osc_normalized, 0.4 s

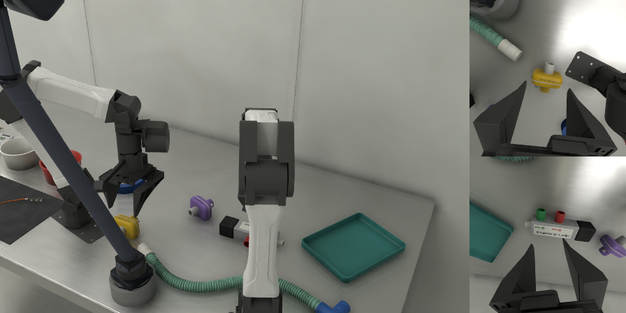R 301 -121 957, 19 4 -98, -56 83 -8, 53. L 107 158 947, -5 -2 -100, -22 98 -1, 75. Camera -454 -655 1672, 66 54 -52, 64 -77 1

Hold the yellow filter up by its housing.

[0.000, 0.000, 0.000, 0.001, -0.004, -0.002, -0.42, 0.009, 0.007, -0.077, 0.025, 0.050, 0.041, -1.00]
